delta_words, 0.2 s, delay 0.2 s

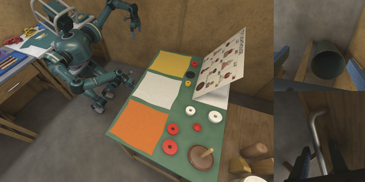R -103 813 620, 62 71 -33, 63 -71 -32, 34. L -80 603 1106, 0 100 0, 46 0 89, 110. Base. Camera 1506, -10 79 60, 99 13 0

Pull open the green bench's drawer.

R right 0 close 34 L right 0
